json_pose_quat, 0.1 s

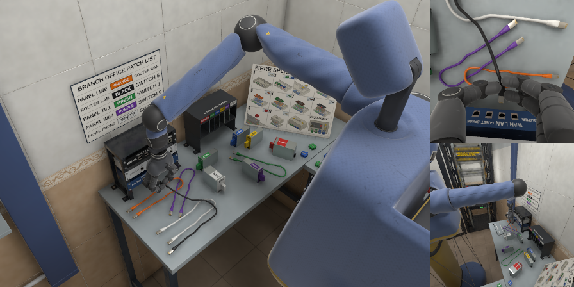R 741 100 72, 6 -2 -100, -2 100 -2, 2, tips 0 -14 159, 15 7 158, -15 14 160. Base. Camera -125 637 1205, 54 -51 -67, -69 -73 1
{"arm": {"position": [0.741, 0.100, 0.072], "rotation": [0.029, -0.009, 1.000, -0.009], "gripper": 0.002, "thumb": [0.000, -0.014, 0.159], "index": [0.015, 0.007, 0.158], "middle": [-0.015, 0.014, 0.160]}, "base": [0.000, 0.000, 0.000]}

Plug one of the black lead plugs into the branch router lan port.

{"arm": {"position": [0.743, 0.103, 0.076], "rotation": [0.014, 0.009, 1.000, -0.003], "gripper": 0.000, "thumb": [0.000, 0.000, 0.149], "index": [0.015, 0.000, 0.153], "middle": [-0.015, -0.001, 0.153]}}
